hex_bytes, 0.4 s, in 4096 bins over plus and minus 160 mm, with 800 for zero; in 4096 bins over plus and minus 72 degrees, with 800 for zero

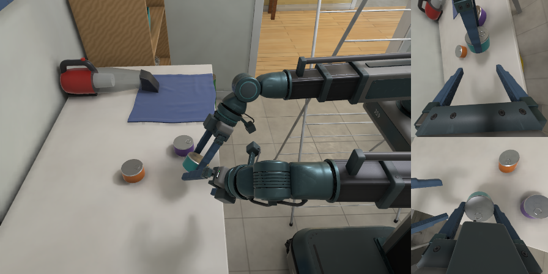R -31 598 520, -53 77 -35, -19 29 94, 65. L -20 577 428, -55 69 48, 77 64 -4, 80. Camera 696, -1 70 72, 100 2 0

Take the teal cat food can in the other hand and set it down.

74B88C95673767D7FE50A7078A76E280080080000F
